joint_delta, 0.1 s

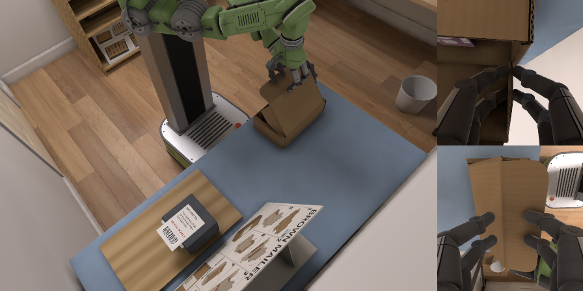R joints -23 3 81 30 62 -150 -95, 519 -14 191, 0 0 -100, -100 1 0, 38, tips 18 -27 146, 18 27 146, -18 27 146, -18 -27 147. L joints -24 -45 56 84 -19 -48 -39, 539 92 101, 88 0 -48, -1 100 -3, 1, tips 18 9 147, 18 -7 147, -18 -9 147, -18 8 147. Torso joints 737. Base. Camera 902 -592 939, -42 31 -85, 70 71 -9

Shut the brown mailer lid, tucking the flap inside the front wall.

R500499501500501500500501t500500500i500500500m500500500r500499500 L491474457539410575524502t500501499i500498499m500499499r500502499 B500500500
